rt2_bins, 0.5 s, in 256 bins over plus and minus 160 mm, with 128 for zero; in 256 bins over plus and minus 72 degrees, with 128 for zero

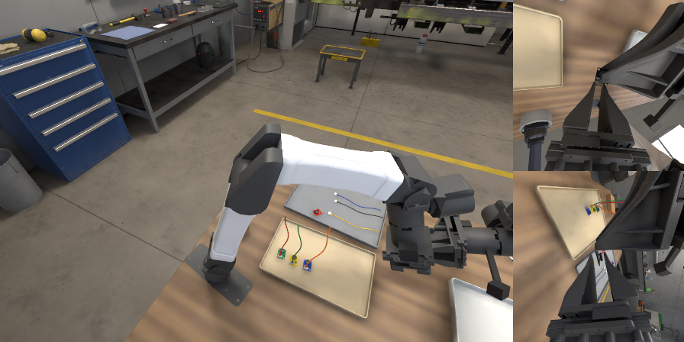R 336 -80 134, -27 87 -42, 0 44 90, 19. L 312 -69 143, -5 -45 -89, 25 -87 43, 12. Camera -95 50 649, 57 43 -70, 61 -80 0

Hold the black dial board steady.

0 127 132 127 128 128 128 190 128 128 128 128 128 128 225
